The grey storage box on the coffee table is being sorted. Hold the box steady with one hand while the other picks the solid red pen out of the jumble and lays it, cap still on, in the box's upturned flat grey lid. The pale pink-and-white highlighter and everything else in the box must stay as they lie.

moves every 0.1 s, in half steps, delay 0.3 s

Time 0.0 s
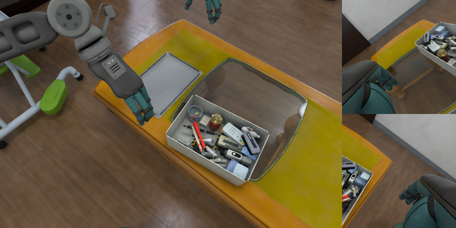C559 R484619330499600500577500436096t515488623i521606624m504606625r487607622e378583317 L534636440500600501423500563096t515512623i521394624m504394625r487393622e477619531

hold
B500502495
B500507483
B500515467
B499522451
B498527440
B497529433
B496530431
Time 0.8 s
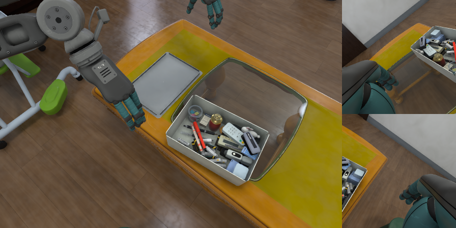C559 R476619324499600500571500430096t515488623i521606624m504606625r487607622e370583322 L536636429500600501429499570096t515512623i521394624m504394625r487393622e488619526

B495529433
B494525441
B493519452
B495513467
B498507484
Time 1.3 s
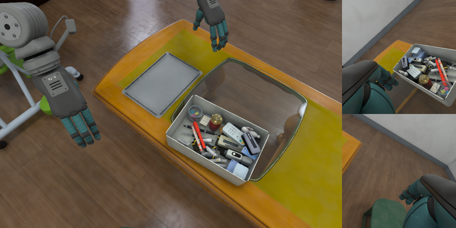C559 R453619316499600500552500415096t515488623i521606624m504606625r487607622e349583340 L537636404500600501448499585096t515512623i521394624m504394625r487393622e513619508

hold
hold
hold
hold
hold
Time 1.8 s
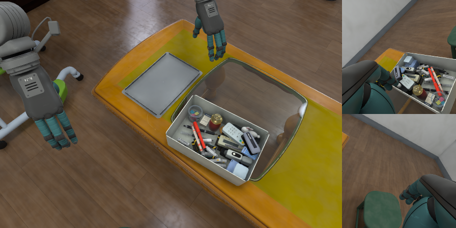C559 R447619316499600500547500412096t515488623i521606624m504606625r487607622e345583345 L536636398500600501453500588096t515512623i521394624m504394625r487393622e518619504

hold
hold
R500506500e500506500 L500506500e500506500
R500522500e500522500 L500522500e500522500
R500540500e500538500 L500538500e500538500
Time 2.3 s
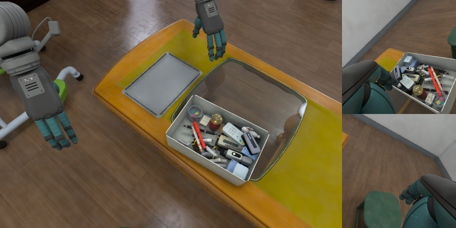C559 R447619316499600500547500412096t515488623i521606624m504606625r487607622e345583345 L535636398500600501453500588096t515512623i521394624m504394625r487393622e518619504

R498548500e500546500 L498548500e500544502
R498546500e498546500 L498548500e498544502
R500540500e500540500 L500540500e500540500
R500526500e502530500 L502526500e502532498
hold
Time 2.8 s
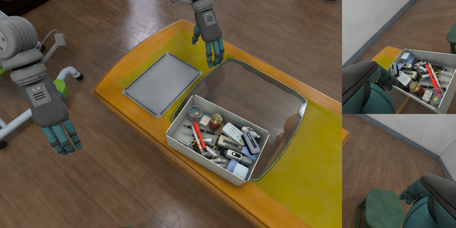C559 R446629316499600500547500412096t515488623i521606624m504606625r487607622e344592345 L535646398500600501453499588096t515512623i521394624m504394625r487393622e518629504

hold
hold
hold
hold
hold
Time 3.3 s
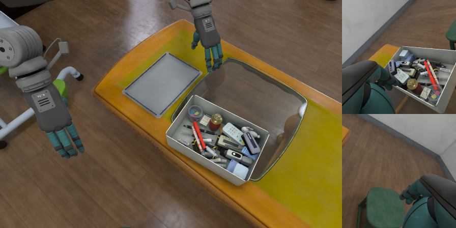C559 R447632316499600500547500411096t515488623i521606624m504606625r487607622e345596345 L536649398500600501453500588096t515512623i521394624m504394625r487393622e518632504

Li499500500m500513500r500505501
Li496500500m500539491r500528499
Li495500500m501557468r501560478
Li495500500m502548453r502560452
Lm502524459r504536447
Lm501506478r502508468
Lr500501490
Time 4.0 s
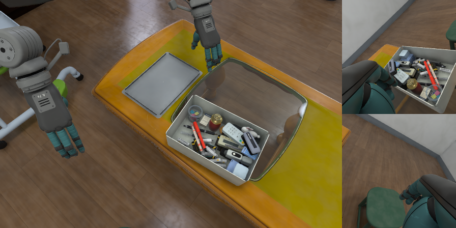C559 R446632316499600500547500412096t515488623i521606624m504606625r487607622e345596345 L536649398500600501453499588078t515512623i517395624m505443607r486439613e518633504

Lr500500496
Lm500500499
hold
hold
R513510508500496498500t500502501i500498501m500498500r500498500 L502508484499490504500t500498501i500504501
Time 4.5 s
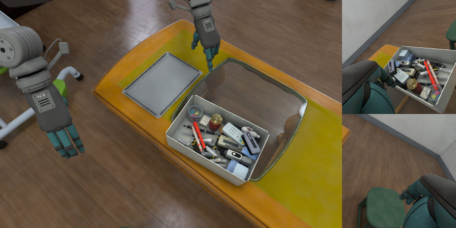C559 R446632316499600500547500412096t515488623i521606624m504606625r487607622e345596345 L536649398500600501453499588072t515512623i515395624m506456575r490460569e518633504

R529518516501492494500t500512501i500488501m500488500r500488500 L505516465499480506500t500488502i500517499
R544526524501490492500t500511501 L511522448497472508500t500488501i500517497
R553530529501488490500t500513500i500488500m500488500r500489500 L512522440497468510500t500487501i500514493
R564536535500486488500t500511500i500489500m500488500r500488500 L512524440497466510500i501513484
R572536540500484486500t500513500i500488500m500488500r500488500 L514522439495466511500i501511487
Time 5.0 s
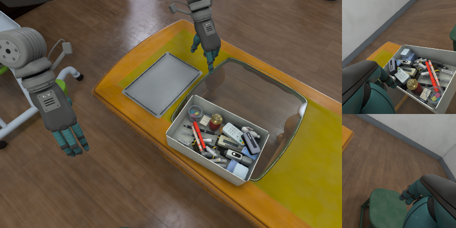C559 R450635318502600500550499413089t515495624i521598626m504600625r488600622e347598346 L536652393497600500445498583061t515507624i515406625m506456574r490460566e518636496

R577538544502482484500t500514500i500488500m500488500r500488500 L514524439495466511500t500499497i501510490
R579536545502480484500t500512500i500489500m500488500r500488500 L514524439497466510500t500496494i501509498
R579538543502482486500t500501500i500497500m500496500r500494500 L514524439497466510500t500491487i501512500
R577538544500482484500t501510499i500493499m500497499r500494500 L514524439495466511500t501489483i501505500
R577542546500482484500t500502500i500496500m500495500r500496500 L514528441495466511500t501490487i501506500
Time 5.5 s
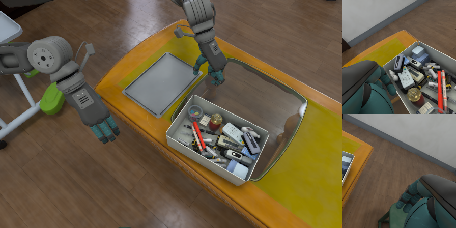C559 R469644329514599503562493422052t515514624i521580625m504582625r488582622e357605348 L540658377487599494422493562040t515496624i516425608m506456574r490460566e514642477

R577542544502482484500t500503500m500495500 L510530444495466511500t501491493
R575546542502482484500t499501500 L509532446497466510500t501490498i500503500
R572552540500482484500t501517497i500491498m500497499 L509534446497466510500t501488499
R568558539500482486500t500501500i500499500m500499500 L505538447495466511500t500494500i500501499
R561562534502482486500i500501500 L503542449495466511500t500497498i501507497m500500499r500500498
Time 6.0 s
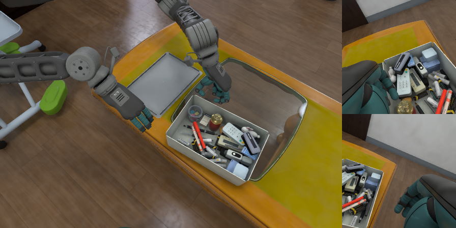C559 R491655341527596507573485433038t515520624i521573625m504573625r488573622e370613354 L543666360479597486407485534020t517481607i518436608m506456574r490460566e508643458

R548562527502484486500 L500548456497466510500t500501500i500501500m500501500r500500499
R537560521500486488500 L496550460497468510500t501498500i500499501m500500501r500500501
R524552515499490490500 L493546467497470508500t501494498i501504498m500500499r500500499
R515540508499492492500 L494538475497476507500t500497500i500498500m500499500r500500501
R508524503 L496522486499486504500
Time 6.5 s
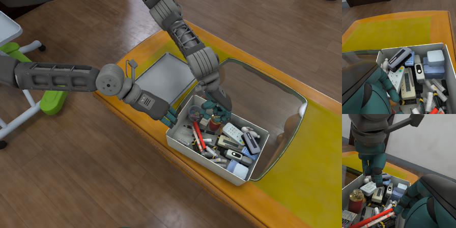C559 R508671350537592514580476446035t515522624i521572625m504572625r488573622e381622362 L544677347475594476403475504010t517473606i518439607m506457574r490460565e500642443

Lm500500501r500500501
hold
hold
R494514501t500505500i500495500m500495500r500495500e496512503 L500510500
R492528501500500502500e497518507 L500520498
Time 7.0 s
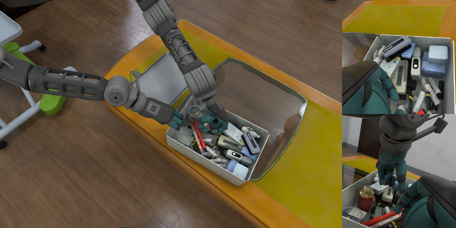C559 R511678352540590515582472450036t515521624i521572625m504572625r488573622e383624365 L543683342475592471405471491008t517469606i518437607m506456574r490460566e497641439

R492538501m500495500r500495500 L498526498
R496536501t500504500i500495500m500495500r500495500 L495526497
R498534500t500503500i500495500m500495500r500495500 L495526495
R502526500t500504500i500495500m500495500r500495500 L495526493
Rt500504500i500495500m500495500r500494500 L495526493498498500500
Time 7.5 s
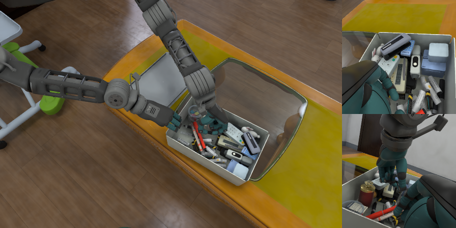C559 R510684352539591515582473449026t515526624i521567625m504567625r488568622e383628366 L542688342475592471405471491008t517469606i518436608m506456574r490460566e496641438

R500504500t500504500i500495500m500495500r500495500 L495524493
Rt500504500i500495500m500495500r500494500 L493526493
Rt500504500i500495500m500495500r500494500 L493524491
Rt500504500i500495500m500495500r500494500 L495522493
Rt500504500i500500499m500499500r500494500 L495520495
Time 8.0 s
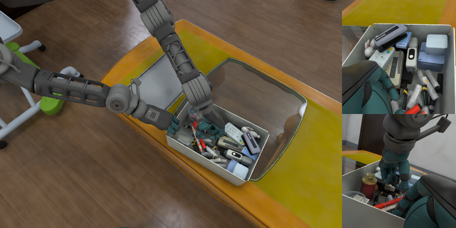C559 R510688352539591515582473450013t515531624i521559625m504559625r488560622e383629368 L541695340475592470405471490008t517469606i518436608m506456574r490460566e494642436

Rt499504500i500501499r500499499 L495516497
Rt499504500r500501499 L495512497
Rt500504500 L496506499
Rt500505500i500501500
Rt500501500m500498499
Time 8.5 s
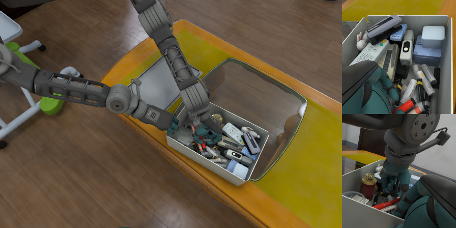C559 R510688352540591515582473450005t515537624i521557625m504556626r487554623e383629368 L540700338475592470405471490008t517469606i518436608m506456574r490460566e493641435

Rt500504498i500497499m500497498
Rt501509496i500494498m500496498r500498499 Lt500495500i500505500
Rt502515493i499491497m500494497r501497499 L498500500
Rt502513495
Li500505500
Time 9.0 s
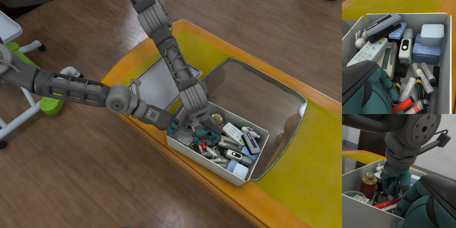C559 R510688352539591515582473450000t515542624i521558625m504556625r487556622e383629368 L540700338475592470405471490008t517469606i518436608m506456574r490460566e492641434

Li500505500
hold
Rt501512495 Lt500500499i500501499r500500499
Lt501496497i501503497m500500497r500500497
L498500500t501493496i501505496
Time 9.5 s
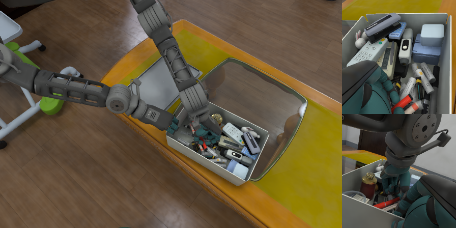C559 R510688352539591515582473450000t515543623i520557624m504556625r488555622e384629368 L539700338475592470405471490000t517465607i518443608m506456574r490460566e492641434

Lm500500497r500500497
Lt501492496i501507497m500500497r500500497
L502496498m500500497
L505490495m500500497r500500497
L505478495m500500497r500499497
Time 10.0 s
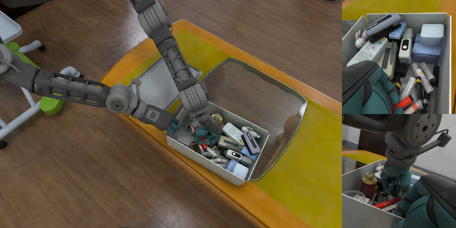C559 R510688352539591515582473450000t515543623i520557624m504556625r488556622e384629368 L539700338475592470405471490000t517465606i519443607m506456571r490460563e492641434

L503468495
L502456498m500500497r500499497
L500448498e514488502
L500444498m500500497r500499498
L500444500
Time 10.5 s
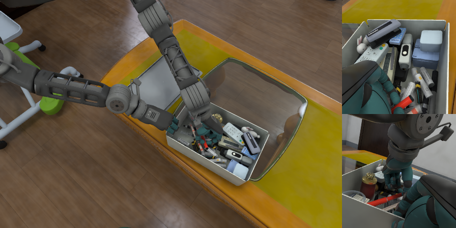C559 R510688352539591515582473450000t515543623i520557624m504556625r488556622e384629368 L540695337475592470405471490000t517465606i519444608m506456567r490459559e493640434

L498450500
L498460500m500499499r500499499
L500478500502500500500
L500492500
L498500498
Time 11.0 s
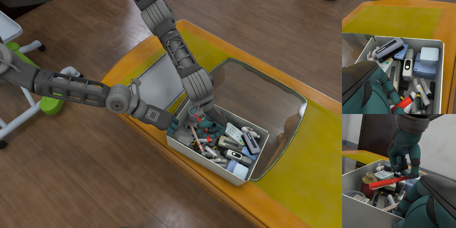C559 R510688352539591515582473450000t515543623i520557624m504556625r488555622e384629368 L540681337475592470405471490000t517465606i519444608m506456563r490458556e496637434

hold
L498500502
L492490515
Rt501511496m501494498r500497499 L486482530502502498500
L477482550503504495500
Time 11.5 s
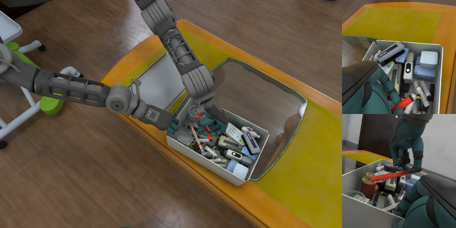C559 R510688352539591515582473450000t515543623i520557624m504556625r488555622e384629368 L540679337475592471405471490001t517465606i519444608m506455563r490457555e496637434

L469486567507506493500
L461492582509506493500
L456496591511508490500
L453500598511508490500e514536585
L453506598511508490500e514530587
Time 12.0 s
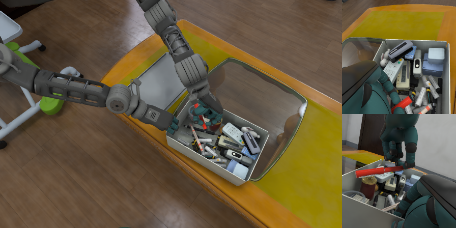C559 R510688352539591515582473450000t515543623i520556624m504555625r488555622e384629368 L535674349479594475403476492001t517465606i519444608m506455563r490457555e498646447

L453510598513510490500
L453516598513510490500
L453522598511508490500
L455528597511508490500
L457536593513508490500e502502587
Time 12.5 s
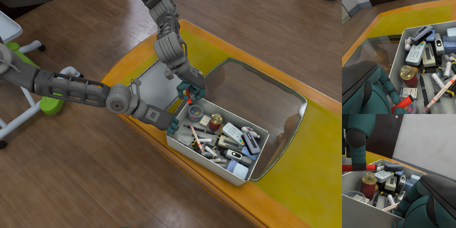C559 R510688352539591515582473450000t515543623i520556624m504555625r488555622e384629368 L523675375487598485401486498001t517465606i519444608m506455563r490457555e501655470

L458544589513508492500e502496583
L461556582511508490500e497496579
L464568574511508490500e494496572
L470576559509506493500e490496558
L480578541e488498542
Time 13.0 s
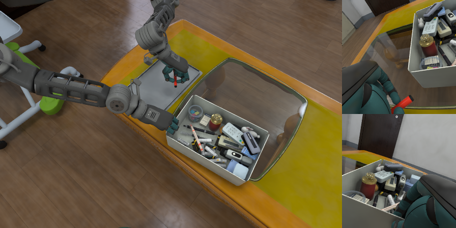C559 R510688352539591515582473450000t515543623i520556624m504555625r488555622e384629368 L512684400495600495400496505001t517465606i519444608m506455563r490457555e500656494

L487574524502500500500
L493564511
L497546505
L498530500
L498516500
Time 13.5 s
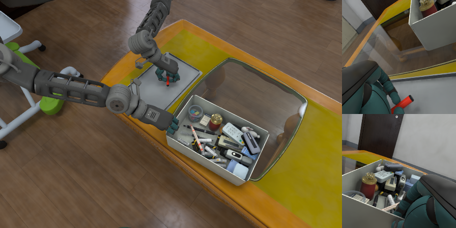C559 R510688352539591515582473450000t515543623i520556624m504555625r488555622e384629368 L506704412500600501400500508001t517465606i519444608m506455563r490457555e497656504

hold
Lt501494498
hold
Rt501509497i500495499m500495498r500498499 Lt501495499i501505498
Rt500503499i500498499m500498499r500499500 Lt500498500i500502500
Rt500499500i500501500m500501500r500501500 L496506501t500501500i500499500
Rt500497500i500503500m500503500r500504500 L496504501t500504501i500497500
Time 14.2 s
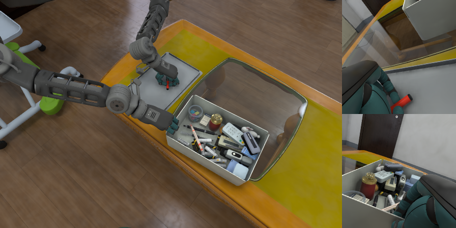C559 R510688352539591515582473450000t515543623i520556625m504555625r488555622e383629368 L506709413500600500400500508000t517464605i519444607m506455563r490457555e496657504

Rt500495500i500505500m500505500r500506500 Lt500506502i499495500
Rt500479500i500518500m500516499r500516500 L498500500t499517501i498482500m500501505r500502504
Rt500475501i500522501m500522500r500521500 L498496500t498513501i497479501m500502507r500501505
R500490500i500516501m500518500 L500486500t498514501i497480500m500501509r500500507
R500480500t500489500 L500470502t500505500i499489500m500500506r500501506
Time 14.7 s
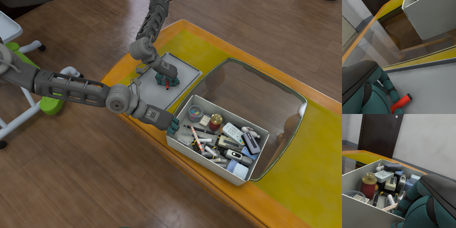C559 R510688352539591515582473450012t515536624i521563625m504562625r487562622e383629368 L506709413500600501400500508009t517471606i518438606m506456564r490457556e496657504

R500468500 L498452502t501501500i500501500m500499504r500501505
R500460498r500501500 L495438505t501498500i501506501r500502503e516488500
R497450496 L488422514m500500502r500501502
R495442495 L481412523
R493442495500498500500 L474418530
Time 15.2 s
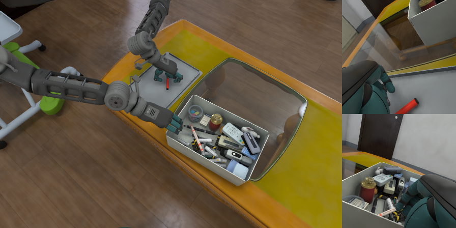C559 R509682352539591515582473450049t515515624i521579626m504580625r487579622e382627365 L505699413500600500400500508028t517482606i516422607m506456573r490459565e498655504

R489448492 L468430533e521480505
R488458490 L468448529500502500500e572434492
R491468491 L473464526e606390477
R497480494 L493482521502498500500e576412481
Le527464492
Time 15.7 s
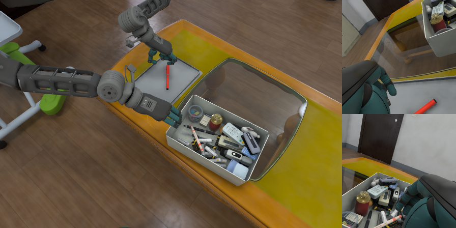C559 R507668350539591515582473450050t515515624i521579626m504580625r487580622e378620360 L497679420500600500400500509025t517481607i517425608m506457574r490460566e507647505

hold
hold
hold
hold
R506498499 L506498497
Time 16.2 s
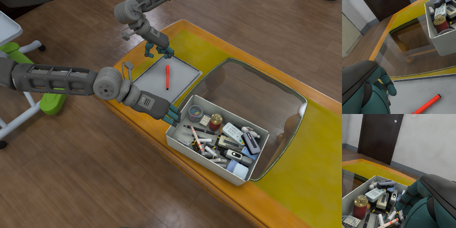C559 R506666349539591515582473450050t515515624i521579626m504580625r487580622e377619359 L496677423500600501400500508025t517481607i517425608m506457574r490460566e516636503

R504500499 L504500497
hold
hold
hold
hold
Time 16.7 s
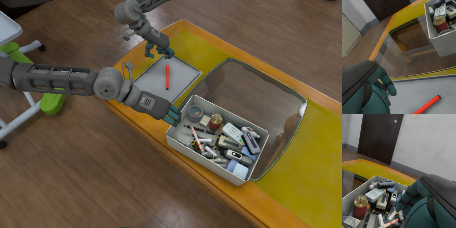C559 R507666349539591515582473450050t515515624i521579626m504580625r487580622e377619359 L497677423500600501400500508025t517481607i517425608m506457574r490460566e516636503

hold
hold
hold
hold
hold
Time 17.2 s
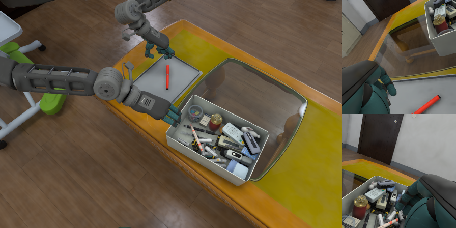C559 R507666349539591515582473450050t515515624i521579626m504580625r487580622e377619359 L497677423500600501400500508025t517481607i517425608m506457574r490460566e516636503

hold
hold
hold
hold
hold
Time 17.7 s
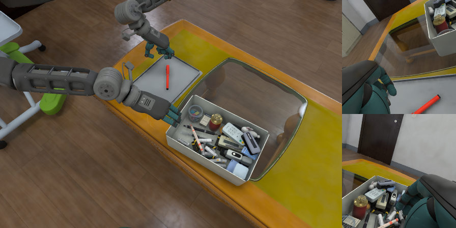C559 R507666349539591515582473450050t515515624i521579626m504580625r487580622e377619359 L497677423500600501400500508025t517481607i517425608m506457574r490460566e516636503

done
